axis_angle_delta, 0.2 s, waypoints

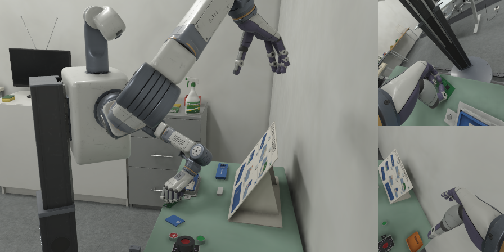R 369 -422 587, 0 0 -100, 100 0 0, 96, tips 15 -12 123, 21 106 124, 4 106 125, -13 107 122, -28 104 102. L 308 -12 -2, -9 -2 -100, 98 19 -9, 1, tips 17 -35 106, 18 -58 108, 6 -43 74, -10 -40 66, -22 -39 59. Base. Camera -166 -1198 733, 39 87 -31, 91 -40 3

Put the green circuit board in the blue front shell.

right position: 0.0 0.0 0.0
left position: 0.0 0.0 0.3; rotation: 0.71 0.23 0.66 0.5; gripper: 0.0; thumb: 0.0 0.0 -0.1; index: 0.0 0.2 -0.1; middle: 0.0 0.0 -0.5; ring: 0.0 0.0 -0.4; little: 0.1 0.0 -0.2
base: 0.0 -0.1 0.0
